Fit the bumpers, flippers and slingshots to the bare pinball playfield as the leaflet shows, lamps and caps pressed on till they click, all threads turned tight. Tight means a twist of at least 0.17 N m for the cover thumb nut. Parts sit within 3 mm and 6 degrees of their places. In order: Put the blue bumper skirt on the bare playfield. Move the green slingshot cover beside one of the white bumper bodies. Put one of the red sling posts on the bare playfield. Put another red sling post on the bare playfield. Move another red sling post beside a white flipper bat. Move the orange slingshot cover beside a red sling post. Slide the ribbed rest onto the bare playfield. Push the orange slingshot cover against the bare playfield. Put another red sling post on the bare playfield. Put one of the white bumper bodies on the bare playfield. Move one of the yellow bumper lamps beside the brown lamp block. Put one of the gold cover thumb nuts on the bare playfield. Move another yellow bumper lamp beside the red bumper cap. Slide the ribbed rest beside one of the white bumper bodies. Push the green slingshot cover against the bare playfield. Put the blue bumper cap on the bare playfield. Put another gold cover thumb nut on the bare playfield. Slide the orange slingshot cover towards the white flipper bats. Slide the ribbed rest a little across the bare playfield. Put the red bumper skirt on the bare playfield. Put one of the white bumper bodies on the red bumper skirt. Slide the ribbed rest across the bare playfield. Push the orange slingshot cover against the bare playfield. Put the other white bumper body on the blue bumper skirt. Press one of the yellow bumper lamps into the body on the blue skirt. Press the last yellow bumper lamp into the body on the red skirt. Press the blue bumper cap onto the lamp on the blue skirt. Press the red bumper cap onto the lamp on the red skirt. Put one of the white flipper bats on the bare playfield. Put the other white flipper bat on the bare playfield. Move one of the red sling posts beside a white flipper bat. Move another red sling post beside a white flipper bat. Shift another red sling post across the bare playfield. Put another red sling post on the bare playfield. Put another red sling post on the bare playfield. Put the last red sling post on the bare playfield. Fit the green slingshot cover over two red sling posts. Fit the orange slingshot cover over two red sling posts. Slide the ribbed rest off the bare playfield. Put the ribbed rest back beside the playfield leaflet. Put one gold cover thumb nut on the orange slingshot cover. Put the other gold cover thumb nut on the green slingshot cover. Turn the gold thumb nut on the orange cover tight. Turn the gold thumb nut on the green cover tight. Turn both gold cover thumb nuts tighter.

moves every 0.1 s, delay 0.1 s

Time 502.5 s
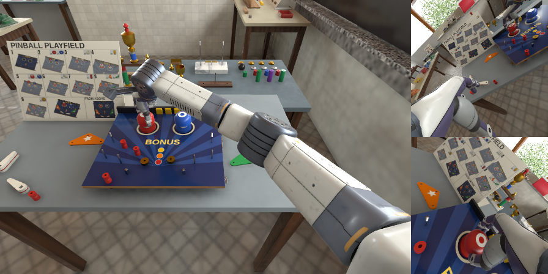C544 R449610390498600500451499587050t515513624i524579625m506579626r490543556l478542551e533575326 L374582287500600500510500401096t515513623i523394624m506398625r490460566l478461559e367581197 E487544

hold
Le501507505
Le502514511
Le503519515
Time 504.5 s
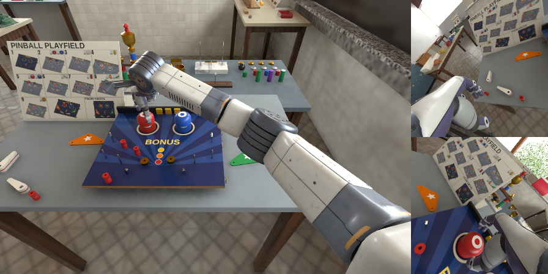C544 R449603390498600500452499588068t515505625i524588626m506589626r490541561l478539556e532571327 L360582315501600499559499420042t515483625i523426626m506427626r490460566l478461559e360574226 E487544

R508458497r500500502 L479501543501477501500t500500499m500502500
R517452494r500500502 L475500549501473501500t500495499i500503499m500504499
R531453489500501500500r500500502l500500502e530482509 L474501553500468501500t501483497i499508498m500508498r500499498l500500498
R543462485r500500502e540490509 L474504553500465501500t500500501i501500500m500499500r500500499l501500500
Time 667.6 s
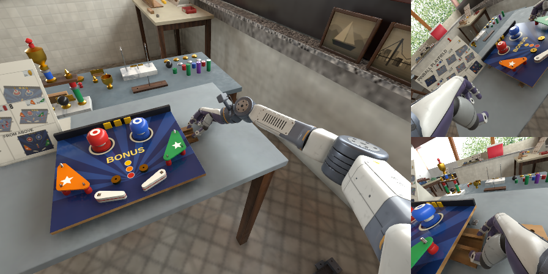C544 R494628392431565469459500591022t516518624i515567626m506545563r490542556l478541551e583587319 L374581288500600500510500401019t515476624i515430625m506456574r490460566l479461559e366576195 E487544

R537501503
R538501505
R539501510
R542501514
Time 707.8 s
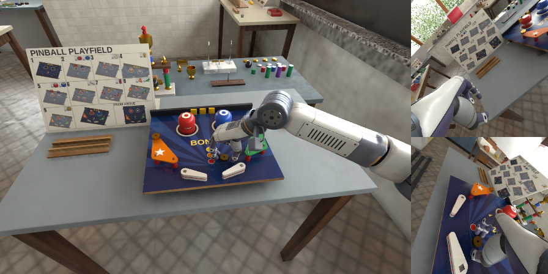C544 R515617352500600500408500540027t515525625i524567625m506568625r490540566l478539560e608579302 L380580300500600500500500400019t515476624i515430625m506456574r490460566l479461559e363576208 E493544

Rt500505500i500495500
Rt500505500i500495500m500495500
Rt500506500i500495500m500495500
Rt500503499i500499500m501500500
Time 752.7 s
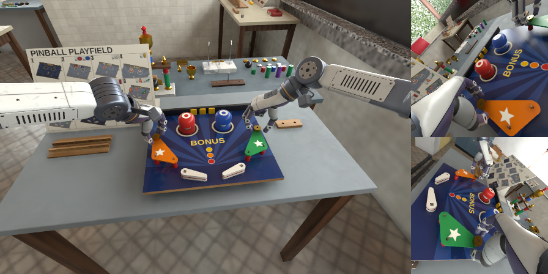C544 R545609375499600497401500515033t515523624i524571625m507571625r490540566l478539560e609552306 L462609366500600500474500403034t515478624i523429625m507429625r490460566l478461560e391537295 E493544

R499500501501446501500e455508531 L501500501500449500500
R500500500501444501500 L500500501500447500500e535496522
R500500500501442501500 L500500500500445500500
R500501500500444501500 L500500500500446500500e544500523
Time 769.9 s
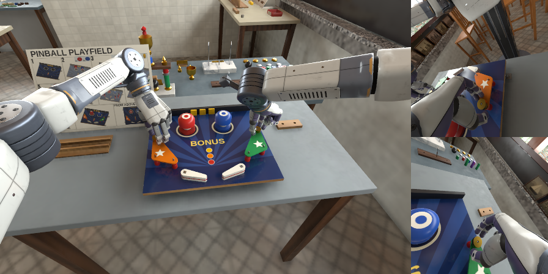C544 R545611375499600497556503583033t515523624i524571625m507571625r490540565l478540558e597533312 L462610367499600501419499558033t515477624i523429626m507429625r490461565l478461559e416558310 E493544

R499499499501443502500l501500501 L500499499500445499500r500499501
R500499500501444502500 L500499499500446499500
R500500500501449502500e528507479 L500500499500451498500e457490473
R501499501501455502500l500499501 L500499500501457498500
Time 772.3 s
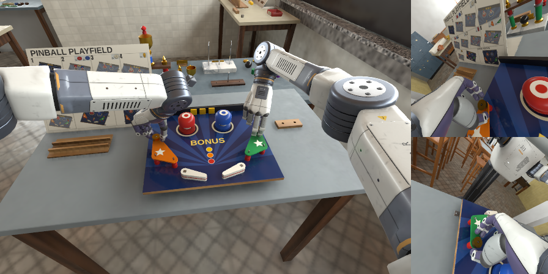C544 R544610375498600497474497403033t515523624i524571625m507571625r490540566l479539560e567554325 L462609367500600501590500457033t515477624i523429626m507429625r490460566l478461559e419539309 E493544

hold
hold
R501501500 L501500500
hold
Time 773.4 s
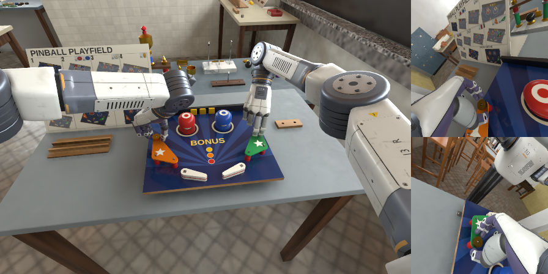C544 R544610375499600497475497403032t515523624i524571625m507570625r490540566l479539560e566553325 L462609367500600500591500458033t515477624i523430626m507429625r490460566l478461559e420540310 E493544

Ri500495500m500495500 Lt500495500i500507500m500505500
Rt500503500i500495500m500495500 Lt500495500i500506500m500505500
Ri500495500m500495500 Li500506500m500505500
Rt499503500i500495500m500495500 Lt500501500i500501499m500505500
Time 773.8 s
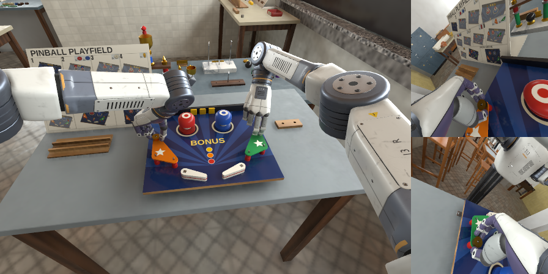C544 R544610375499600497475497403022t516527624i524564625m507564625r490540566l479539560e566553325 L462609367500600501591500458021t515472625i524437626m507436625r490460566l478461559e420540310 E493544

Rt499498500i500495500m499500500 Lt500496498i500505498m500502499
Rt499500500i500499500m500499499 Lt501487497i499508498m499504498r500500498l501500499
Rt500508499i499497499m500495498r500500499l500501499 Lt502480494i498511497m499507496r500500497l501500497
Rt501516496i498493497m500491497r500500497l501500497 Lt502484496i498509498m500505498
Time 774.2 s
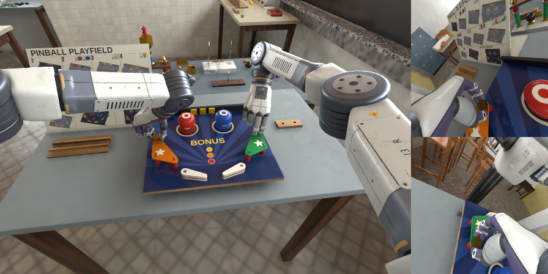C544 R544610375499600497475497403020t515527624i524562626m507563625r490540566l478539559e566553325 L462609367500600501591500458018t515471624i524438626m506438625r490460564l479461558e420540310 E493544

Rt502517495i498491497m499490496l501500497 Lm500506498r500500497l501500497
Rt502517495r500500497l501501497 Lr500500497
Rm499490496r500500497l501501497 Li499510497l500500498
Ri499491497r500500497 Lr500500497l500500498
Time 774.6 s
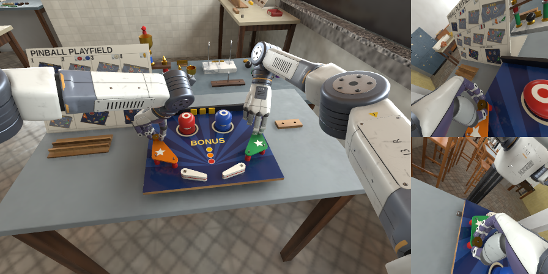C544 R544610375499600498475497403017t515529624i524561625m506562625r490540563l479540556e566553325 L462609367500600501591500458018t515471624i524438626m506438625r490460561l479461555e420540310 E493544

Rt502517495r500500497l500500498
Rt502518494r500500497l500500498 Li498509497m500505498r500499497l500499498
R500501500500512500500i498491497l500500498 L500501500500511500500e493495497
R500501500500532499500r500501498l500501498 L500501500500531500500
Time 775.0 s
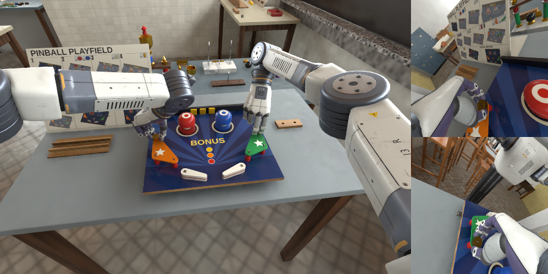C544 R545610375499600498466497406016t515529624i524560625m506562625r490540559l479540553e567553325 L462609367500600501586500450018t515471624i524439626m506438625r490459558l479460552e419539309 E493544

R501501500500549499500 L500500500500547500500r499499499l500499499
R500501500500556499500e564494482 L500500500500553500500e457493480
R500501501499558499500r499501499l500501499 L500501500500555500500t502483495i498511496m500506497r500499499l500499499
R501501501499559499500e563489471 L500501500500555500500t502481494m500507497r500499499e459499476
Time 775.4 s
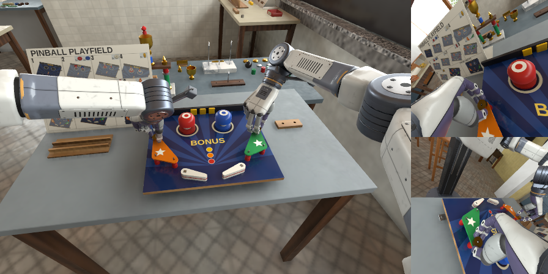C544 R544610376500600497412499453016t514529624i524560625m506562625r490541557l478541551e589551319 L462609367500600500533500405017t515470624i524438626m506438625r490458557l478458551e404536303 E493544

R501500501500558499500 L500501500500554500500t502479493i498513495m500508496
R501500500500557499500m500490496r500501499e550484467 L500500500500554500500m500508497r500498499e469502479
R501500500500553500500 L500500500500550499500e479498484
R501500500500547500500 L500500500500544499500t502480494i497513496
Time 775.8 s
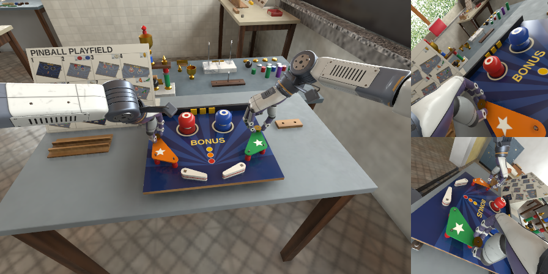C544 R544610375500600497401500517017t514529624i524560625m506562625r490542556l478542551e608545307 L462609367499600500471500404017t515470624i525438626m507438625r490457556l478458551e392536295 E493544

R501500500501540500500 L500500500500537499500
R501500500501537499500e509473486 L501500500500535500500
R501500500500534499500 L501500500500532500500t502482494i497512496m499508497e493526499
R502500500500532500500 L501500500500530500500t502484495i497511496m499507497
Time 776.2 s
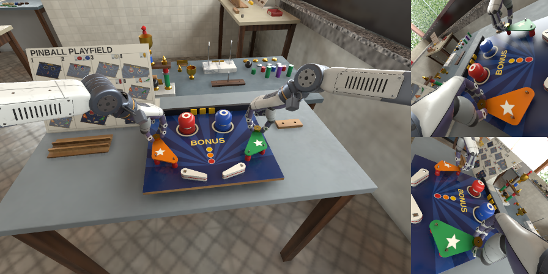C544 R544610375499600498422501563017t514529624i524560625m506562625r490542556l478542551e612536301 L462609367500600500430500428017t515470624i524438626m506438625r490457556l478458551e389541293 E493544

R502500500500530500500 L500500500500529499500t502486496i498510497m500505498
R501500499500530499500e490475500 L500500500500529500500
R501501499499531498500e493488502 L500500500500530500500
R501501499499532499500e498502503 L501500500500530500500
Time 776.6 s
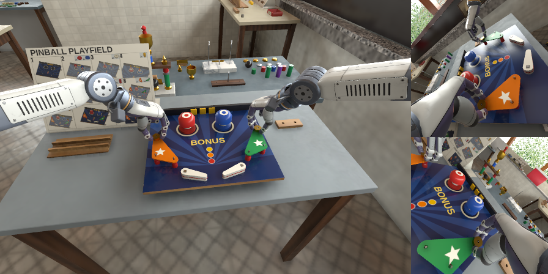C544 R544610375499600498454501589017t515530624i524561625m506562625r490542556l478542551e609527301 L462609367500600500408500460018t515470624i524438626m507438625r490457556l478458551e390551295 E493544

R501501499499532499500e499511505 L501500500500531500500
R501501499499539499500e497520510 L500500500500537501500
R501500500499549498500e488521517 L500501500501546501500t502484495m500506497
R501500500499556498500 L500501500501553501500t502486496m500506498
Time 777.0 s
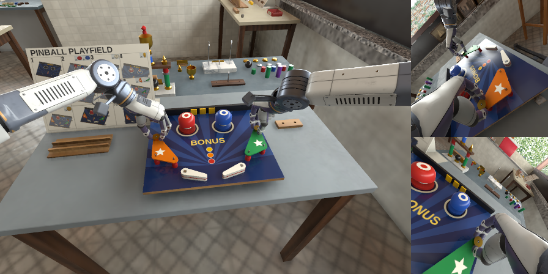C544 R544610376498600498504503600017t515529624i524561625m506562625r490542556l478542551e607532304 L462609367500600500400500509017t515470624i524438626m507438625r490457556l478458551e399556302 E493544

R501500499499558498500 L500500500500555500500t502485495i498511496
R501500499499558498500e455497527 L500500500500555501500t501483495i498512496m499506498
R501500499499556498500t501513497i498493498m500492497r500501499 L500500500500553501500t501481494i498513496m499508497
R501500499499540498500t501511497i498494498 L500500499500538501500t501480493i497513495
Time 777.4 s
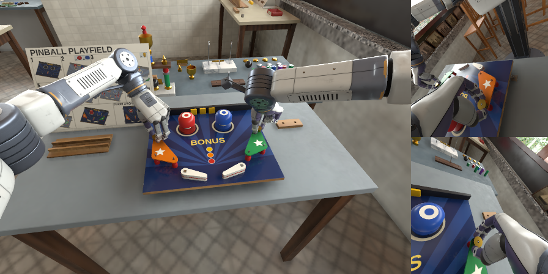C544 R544610376499600498578502562017t514529624i524561625m507562625r490543556l478542551e592533314 L462609367502600500438501579017t516470624i525438626m506439625r490457556l478458551e423557312 E493544

Rt502513497 L500500499500519501500
Rt503515496i499493498m499491496
R500500498500500500500t504518495m499490496
Rt505519494i498492497m499489495
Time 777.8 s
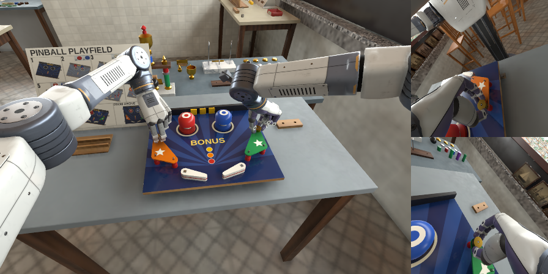C544 R544610376499600498583502555017t513529624i525560625m507562625r490543556l478542551e588534316 L462609367501600500445500584017t516470624i523438626m506439625r490457556l478458551e430557313 E493544

L500499500500500501500
hold
hold
Rt505517495m499490496 Lt500481494i498512496m500506497
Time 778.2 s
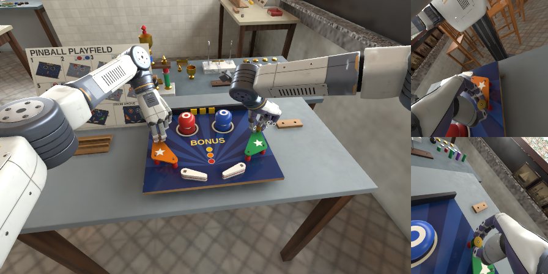C544 R544610376499600498583502555017t513529624i524560625m506562625r490543556l478542551e588534316 L462609367500600500445500584017t516470624i523438626m506439625r490457556l478458551e431557313 E493544

Rt502508498i499496499m500495498 Lt500491498i499506499m500503499
Rt500499500i500501500m501500500 Lt500501500i500499500m500499500
Rt500498500i500502500m500502500 Lt500502500i500498500m500498500
Rt500496500i500504500m500504500 Lt500504500i500496500m500496500
Rt500493500i500509500m499509500r500498502l500499502 Lt500507500i500491500m500491500r500502502l500501502
Rt501492500i500510500r500499504l500499503 Li500493499r500501504l501502503
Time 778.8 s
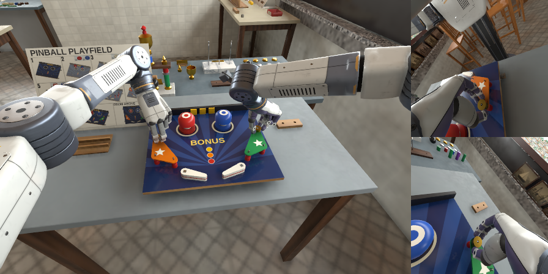C544 R544610375499600498583502555024t513526624i524564625m507565625r490543556l478542551e588534317 L462609367500600500445500584024t516474624i523434626m506435625r490457556l478458551e431557313 E493544

R500500500t502495500i499506500m500504500r500497505l501497504 Lt499503500r500502507l501503504
Rt501500500r500499506l501499505 Ll501501505
Lr500500504
Rt500502500i500499500r500500504l500500503 Lm501500500r500500502l500500503
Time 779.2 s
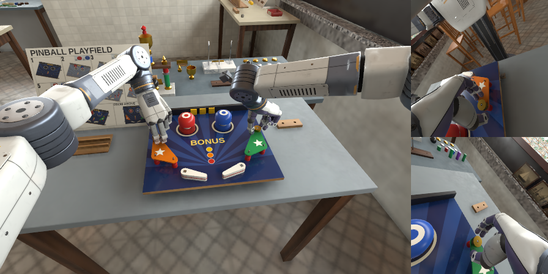C544 R544610375499600498583502556035t515521624i523572625m507571626r490540563l479539557e588534317 L462609367500600500445500584035t515478624i523428625m506428625r490459563l479461557e431557313 E493544

Lr500500502
Rr500500502l500500502 Ll500500502
R500500500500488500500 L500501500500489500500r500501501
R500500500500468501500e525496487 L500501500500471500500r500501501e459500491
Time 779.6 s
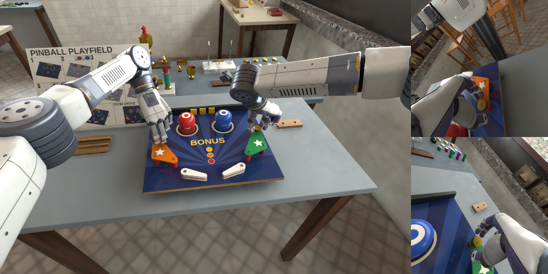C544 R544610375499600498581502559034t515522624i524571625m507571626r490540566l478539559e589534316 L462609367500600500442500582035t515478624i523428625m507428625r490459565l479461559e429557313 E493544

R501500500500452501500 L499500500500457500500
R500500499500446501500e543500475 L499499499500452500500
R500500499501445502500 L500499499500452499500
R500500500501445502500e538506474 L500500500500452499500e447497474
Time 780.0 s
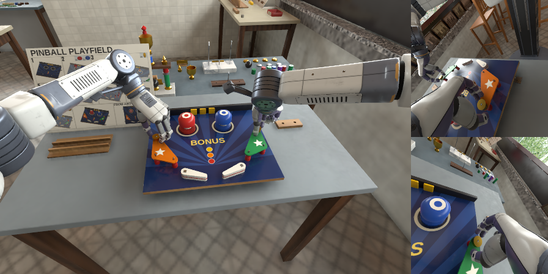C544 R544610375499600497526503596034t515522624i524571625m507571626r490540566l479539559e604534308 L462609367499600500406499535035t515478624i523428625m507428625r490460566l479461560e407557306 E493544

R501500500501449502500 L500500500500455499500
R501500500501454502500 L500499499501460499500
R501500500501459502500 L499500499501464499500
R500500501501461502500e509508494 L500500500501466499500e478486484
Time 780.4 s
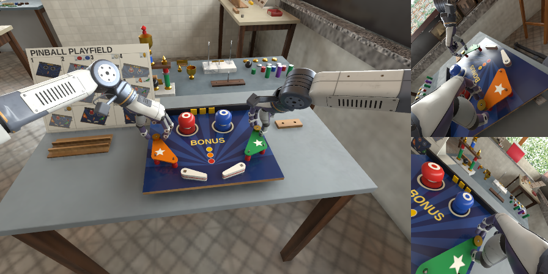C544 R544610375500600497457502590034t515522624i524571625m507571626r490540566l479539559e613537301 L462609367499600500403500475035t515478624i523428625m507428625r490460566l479461560e393555298 E493544

R500500501501463501500e508519497 L500500500500467499500
R500500501501464501500e507532500 L500499500500468499500e490474490
R501501500500463501500e504541502 L500500500500467499500
R501500501500461502500e497541508 L501500500500466500500
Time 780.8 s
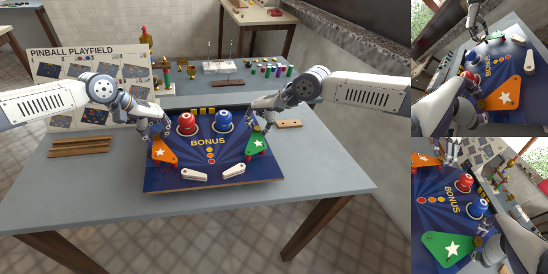C544 R544610375500600498424501564034t515522624i524571625m507571626r490540566l478539559e615547300 L462609367500600500420500440035t515478624i523428625m507428625r490460566l479461560e388546294 E493544

R501500500500459502500 L500500500500465500500
R500501500501458501500 L500500500500464500500e503487500
R499500500501458501500 L500500500500464499500e502506503
R499500500501466501500 L500500500500470499500e501516504
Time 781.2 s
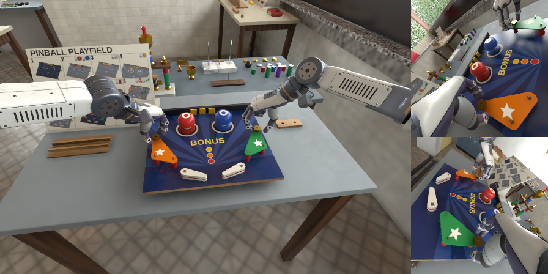C544 R544610375499600498400499508034t515522624i524571625m507571626r490540566l478539559e609557306 L462609367500600500462500408035t515478624i523428625m507428625r490460566l479461560e389540294 E493544

R499500501500482501500 L499500501501483500500
R500501500500494500500 L500500501
hold
hold
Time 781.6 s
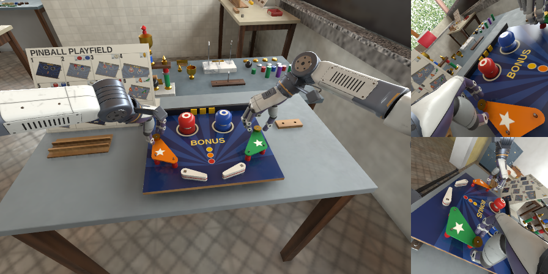C544 R544610375498600498400498498034t515522624i524571625m507571626r490540566l479539559e606558309 L462609367500600501470501404035t515478624i523428625m507428625r490460566l479461560e389543294 E493544

hold
hold
hold
R500499501
hold
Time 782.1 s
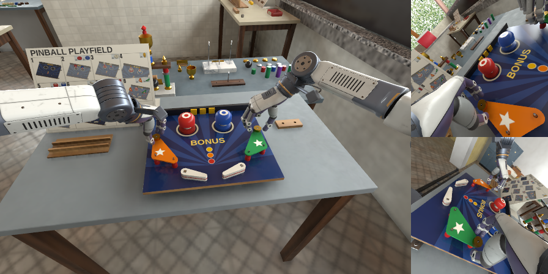C544 R544610375499600498400499498034t515522624i524571625m507571626r490540566l479539559e606558309 L462609367500600501470501405035t515478624i523428625m507428625r490460566l479461560e389543294 E493544

hold
hold
R500501499501501499500 L500501499499500500500
R500502499502501499500
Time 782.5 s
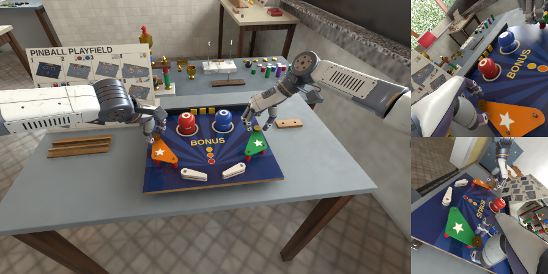C544 R544610375499600498400499498034t515522624i524571625m507571626r490540566l478539559e606557309 L462609367500600500470500405035t515478624i523428625m507428625r490460566l479461560e389543294 E493544

R500501499502500499500 L500501500499500500500
hold
hold
hold
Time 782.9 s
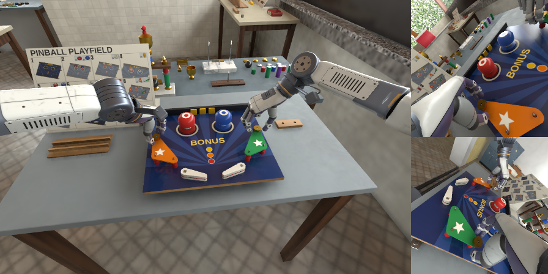C544 R544610375500600500400500498034t515522624i524571625m507571626r490540566l479539559e606557308 L462609367500600500470500405035t515478625i523428625m507428625r490460566l479461560e390543295 E493544

Rt500504500i500495500m500494500 Lt500494500i500504500m500505500
hold
Rt500504500i500495500m500494500 Li500504500m500505500
Rt500503500m500494500 Lt500495500i500504500m500505500
Rt500503501i500500499m500494500 Lt500495500i500504500m500505500
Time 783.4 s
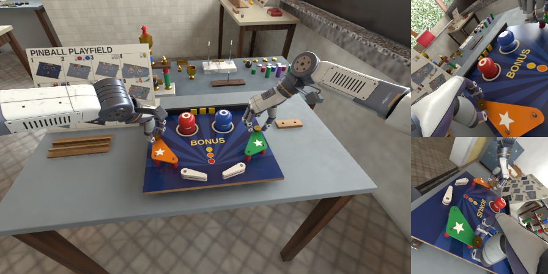C544 R544610375500600500400500498023t515527624i524567626m507563626r490540566l478539559e606557308 L462609367500600500470500405022t515472625i523434625m507435625r490460566l479461560e390543295 E493544

Rt500503501i500501500m500497500 Lt500495500i500504500m500505500
Rt500504499i500497499m499497498 Lt500500499i500504501m500501500
Rt501515495i499491498m499491496r500500498l500500498 Lt500497499i500499500m500502499
Rt503525490i498486496m499486493r500500497 Lt501486496i499504498m499507497r500500499l500500499
Rt503527489i498484495m499485493l501500497 Lt502475492i499509496m499511495r500500497l500500497
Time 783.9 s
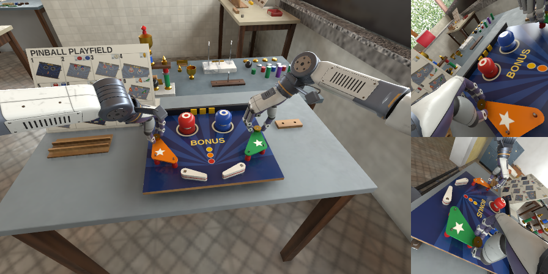C544 R544610375500600500400500498020t515529624i524567625m506562625r490540565l478540558e606557308 L462609367500600500470500405020t515472625i523436626m507437625r490460566l479461560e390543295 E493544

Rt503527489i498483495m499485493r500500497 Lt503468488i498513496m499514494l501500497
Rt503526490r500500497l501501498 L500500500t503470488r500500497
Rl500501498 Lm499514494r500500497l501499498
Rr500500497l500500498 Ll501500498
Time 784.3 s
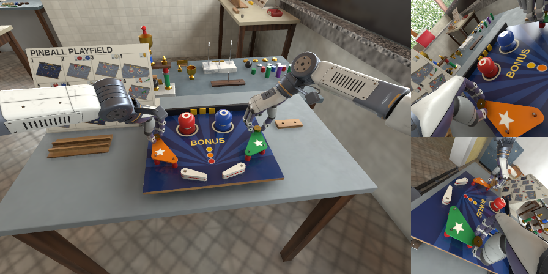C544 R544610376500600500400500498018t515530624i523566626m506561625r490540561l479540555e606557308 L462609367500600500470500405017t515469624i523437625m506438625r490460561l479460556e390543294 E493544

Rt503527490m500486494l500500498 Li499513495r500500497l500500498
Lr500500497l500500498
Rr500501498l500501498
Lr499499498l500499498
hold
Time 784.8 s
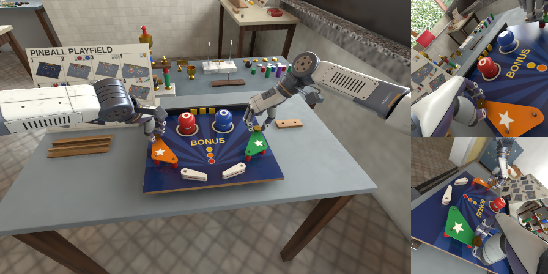C544 R544610376499600500400499499018t515530624i523565625m507561625r490541557l478542552e606557308 L462609367500600500470500405016t515469624i524437625m505438625r490459557l478459552e390543294 E493544

Rt502527490r499501499l500501499
Lr500499499l500499498
hold
Rr500501499
R500500499500501499500 L500500500500502500500r500499499
R500500499500507499500 L500500500500508500500
R500500499500515500500 L500500500500515500500
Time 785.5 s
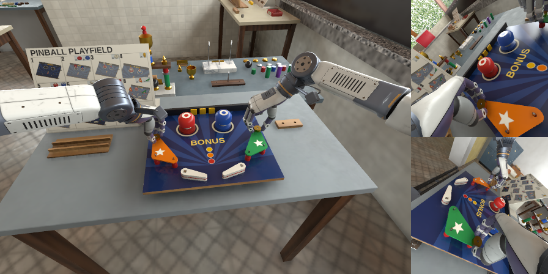C544 R544610376500600500400500500018t515530624i523565625m507561625r490542556l478542551e607557308 L462609366500600499468499405016t515469624i524437625m505438625r490458556l478458551e389543294 E493544

R500500498500519500500 L501500500500519500500t502475490i497511496m500512495r500499500
R500500498500520500500 L501500500500521499500t500479492i498509497m501510496
R500500499500520499500 L501500500500521499500t499480493m501509496
R500500499500521500500i499489496 L501500499500521499500t499477492i498511497m500510496
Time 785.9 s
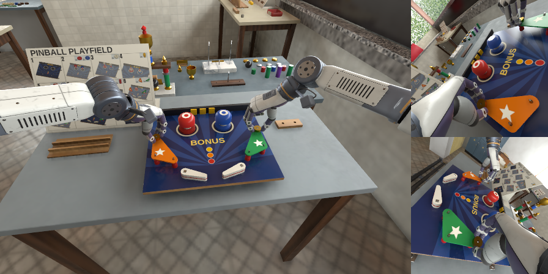C544 R544610375500600500404500528017t512530624i523562625m507562626r490542556l478542551e612556303 L462609367500600499443500418017t517469624i524437625m506438625r490457556l478458551e387545293 E493544

R500500499500521500500e510490492 L502500499500521500500t499474490i498512496m500512495
R500500499500520500500t508525491i499492497r500501499 L502500499500519500500t499471488i498514495m500513494
R500500500500513499500t510527490i498491497m498483492 L502500499500513500500
Rt511527490
